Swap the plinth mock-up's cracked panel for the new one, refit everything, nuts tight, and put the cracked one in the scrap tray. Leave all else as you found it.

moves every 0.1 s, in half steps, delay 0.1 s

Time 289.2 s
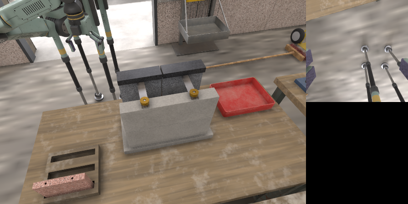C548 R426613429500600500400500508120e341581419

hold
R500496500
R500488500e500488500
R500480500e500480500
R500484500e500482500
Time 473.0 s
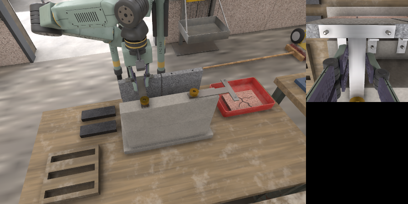C548 R488607368500600500598500518026e409568406

hold
hold
R500496500
R500476500
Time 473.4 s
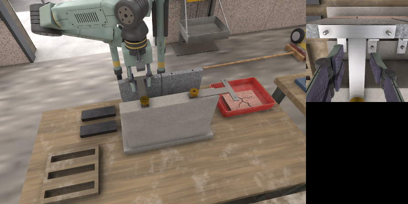C548 R488607368500600500598500518041e409568406

R501456497500496500500
R504456486500484500500
R507470467500470500500
R512488437500462500500
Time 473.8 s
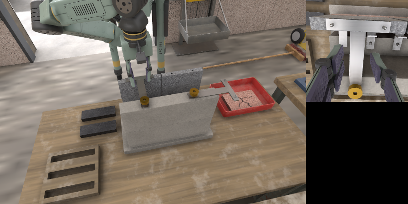C548 R489600367500600500597500525041e411566406

R515498413500458500500
R514502416498458501500
R512502433498456501500
R507500462498434501500
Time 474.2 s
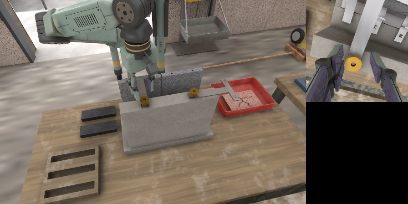C548 R492599351500600501585500552041e419570395

R503500485499408498500
R499500498499396498500e499518489
R498500501498394501500e497498504
R501500502498394501500e499496503
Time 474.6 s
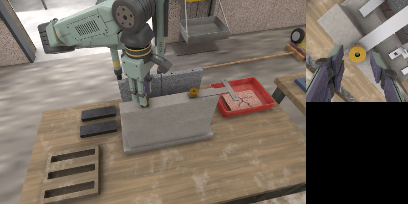C548 R492599347500600500537499593041e421575389

R500500500500392500500e500500500
R500500500500394500500e501504497
R500500500500394500500e500494504
R500500500500394500500e501504497
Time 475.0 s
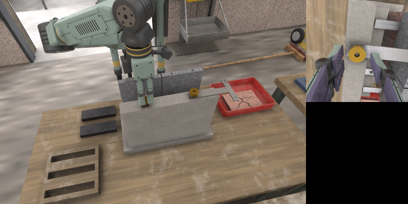C548 R492599347500600500462500593041e421575390

R500500500500394500500e500498500
R500502500500392500500e499502498
R500500500500394500500e499496503
R500500500500394500500e501504497
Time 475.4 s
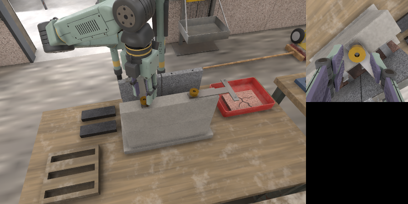C548 R492599347500600500409500541041e421574390

R500500500500394500500e500500500
R500500500500394500500e501506497
R500500500500396500500e500500500
R500500500500416500500
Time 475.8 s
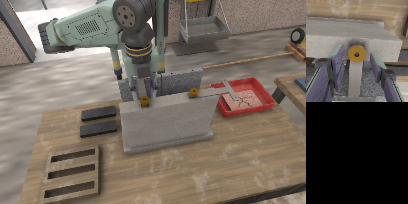C548 R492599348500600500406500467041e421575389

R500500500498442501500
R500500500500468500500
R500500500500488500500
hold
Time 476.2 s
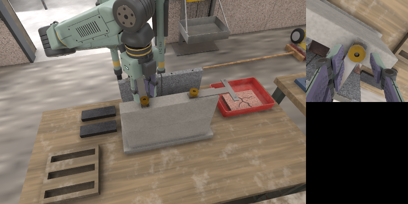C548 R492599347500600500424500435041e421577388

hold
R500512500
R500524500
R500530500
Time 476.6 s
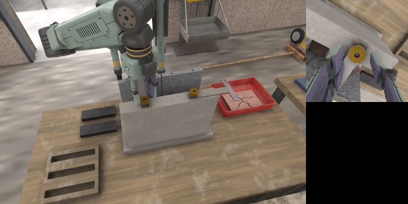C548 R492601348500600500424500435041e421577388

R500524500
R500514500
R500504500
hold
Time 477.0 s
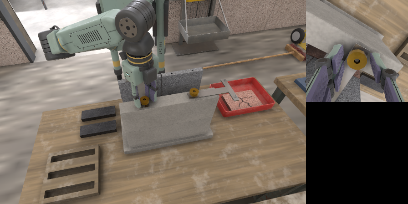C548 R492605348500600500424500435041e420580388

R500500500500500500460
R500500500
hold
hold
hold
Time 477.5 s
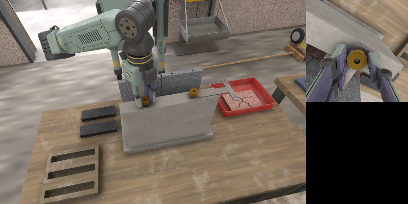C548 R492605347500600500424500435028e420580388

hold
hold
hold
hold
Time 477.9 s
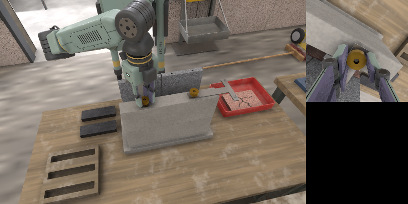C548 R492605347500600500424500435027e420580388

hold
R501500502500544500500e499476514
R501500502500588500500
R501500502500608500500
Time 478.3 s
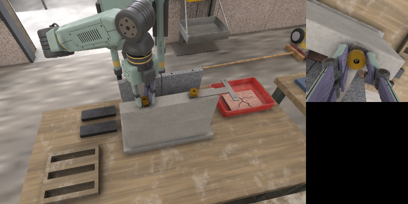C548 R492605347500600500413500451027e420578389

R502500499500610500500
R502500499500610500500
R502500499500608500500e501476515
R502500499500608500500e500488509
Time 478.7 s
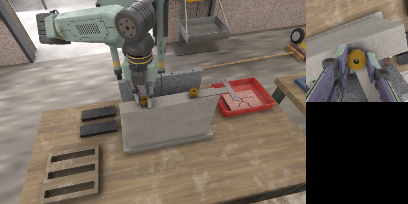C548 R492605348500600500404500527027e420570394

R502500499500608500500e501498502
R502500499500610500500e499504498
R500500500500610500500e498500501
R499500498500608500500e499502498
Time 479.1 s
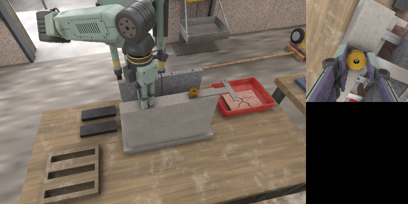C548 R492605348500600500450500587027e420569395

R499500498498608501500e500500500
R499500498498608501500e499502498
R499500498500610500500e500494504
R499500498500610500500e500494504
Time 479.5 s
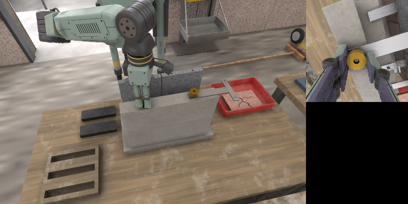C548 R492605348500600500524500597027e420569395

R499500498498610501500e501498502
R497500499498610501500e499498503
R497500499498610501500e499504498
R498500501498610501500e500498500
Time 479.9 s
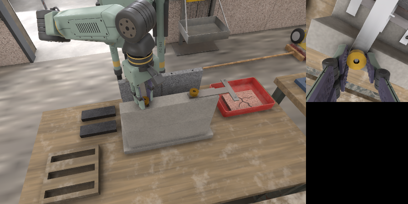C548 R492605347500600500586500551027e420568395

R498500501500608500500e500500500
R498500501500610500500e500500500
R498500501500610500500e501498502
R498500501500608500500e499502498
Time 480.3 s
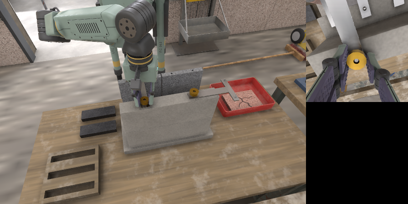C548 R492605347500600500597500477027e420568395

R498500501500610500500e500500500
R498500501500610500500e500500500
R499500503500608500500e500502500
R499500503500586500500e500506496
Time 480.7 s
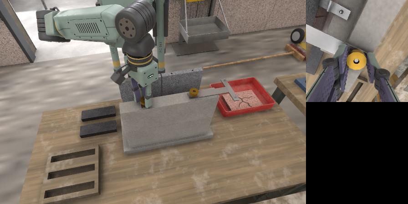C548 R492605347500600500553500415027e420568395

R499500503500560500510
R499500503500530500500
R501500502500510500500
R500498500500502500500
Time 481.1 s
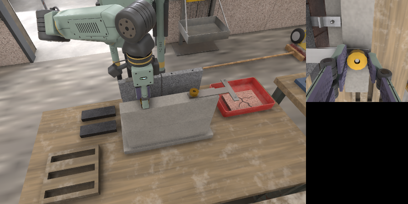C548 R492605348500600500518500402034e419568396

R500500500500492500500
R500500500500456500500
R500500500500418500500e499540473
R500500500500396500500
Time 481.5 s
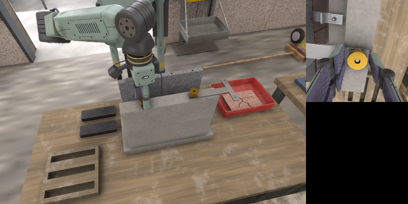C548 R492605348500600500537500407037e419569395

R500500500500392500500
R500500500500390500500e502518487
R502502499501390502500e503502496
R500500500501390502500e501494502
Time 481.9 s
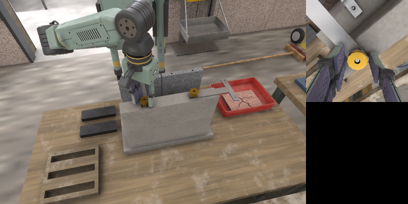C548 R492605347500600500591500459037e419577390

R500500500500390500500e501504497
R500500500500392500500e498502501
R500500500500390500500e501504497
R500500500500392500500e500500500
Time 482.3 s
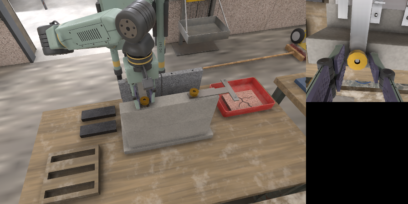C548 R492605347500600500594500535037e420577390

R500500500500390500500e499496503
R500500500500390500500e500498500
R500500500500390500500e500500500
R500500500500390500500e501504497
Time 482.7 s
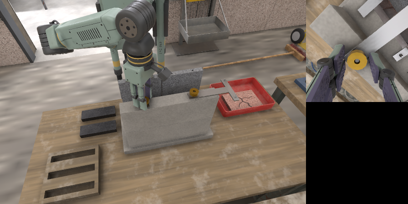C548 R492605348500600500543500591037e420577390

R500500500500390500500e500494504
R500500500500390500500e501502497
R500500500500390500500e500498500
R500500500500390500500e502506495
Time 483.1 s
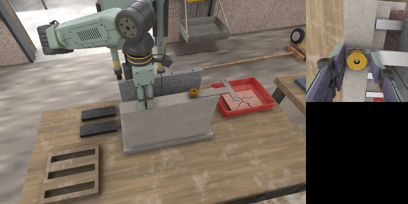C548 R492605348500600500466500594037e419577390

R500500500501390502500e501498502
R500500500500392500500e502500499
R500500500500392500500e499496503
R500500500500390500500e499502498
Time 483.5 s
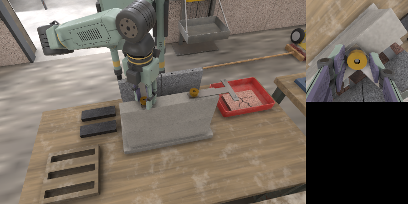C548 R492605347500600500409500542037e420577390

R500500500500392500500e501496502
R500500500500390500500e501504497
R500500500500394500500e500500500
R500500500500414500500
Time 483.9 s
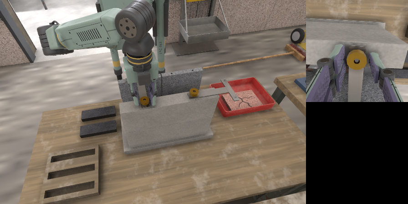C548 R492605348500600500405500467037e419577390

R500500500501440502500
R500500500500468500500
R500500500500488500500
hold
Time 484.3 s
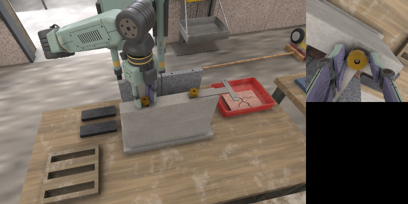C548 R492605347500600500424500435037e420579388

R500500500500500500463
hold
hold
hold
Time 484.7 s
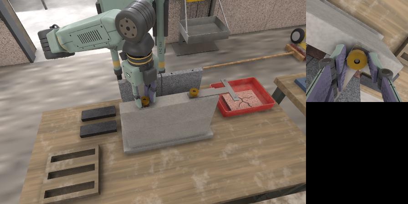C548 R492605347500600500424500435030e420579388

hold
hold
hold
hold
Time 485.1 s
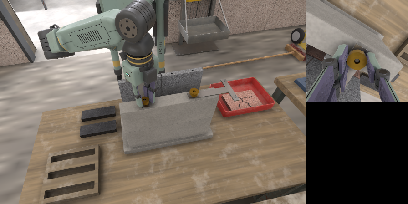C548 R492605347500600500424500435027e420579388

hold
hold
R500500500500544500500
R500500500500586500500e497462524
R500500500500608500500
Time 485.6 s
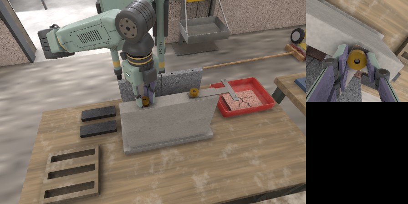C548 R492605347500600500418500443027e420578389

R500500500500610500500
R500500500500608500500
R500500500500610500500e502478512
R500500500500610500500e501498502
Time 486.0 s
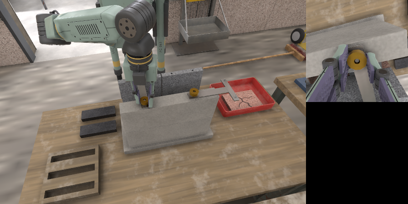C548 R492605347500600500401500516027e419569395

R500500500500610500500e500500500
R500500500500610500500e501504497
R500500500500610500500e500500500
R500500500500608500500e499502498
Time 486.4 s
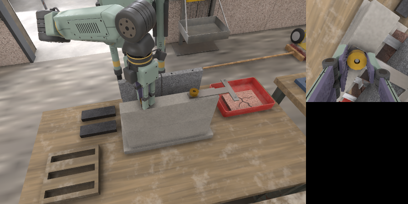C548 R492605347500600500442500581027e420569395

R500500500500610500500e499502498
R500500500500608500500e501498502
R500500500500610500500e502494504
R500500500500610500500e500492504
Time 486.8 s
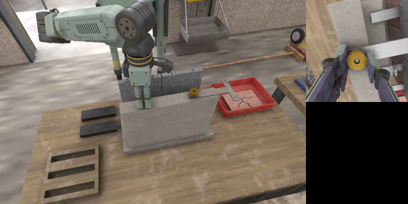C548 R492605347500600500515500599027e420569395

R500500500500610500500e499502498
R500500500500610500500e500500500
R500500500500610500500e500502500
R500500500500608500500e499502498
